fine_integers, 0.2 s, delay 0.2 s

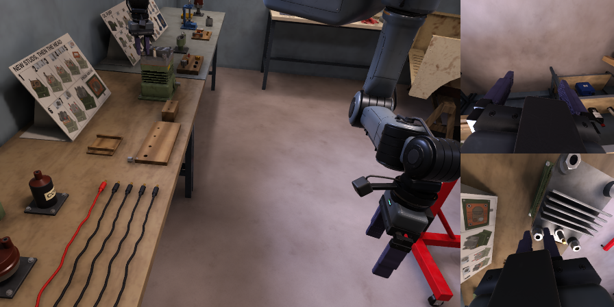R 102 -728 214, 0 0 -100, -95 30 0, 26. L 361 440 192, 13 -4 -99, 87 48 9, 94. Base. Camera 880 488 673, -63 -54 -57, -69 72 8
10191,-72751,21407,18528,-25338,-53,2625,36128,44049,19212,15411,25896,460,9400,0,0,0

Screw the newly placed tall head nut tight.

10200,-72753,21484,22304,-22069,-39,2625,36117,44090,19237,15414,25898,470,9400,-10,-3,-2
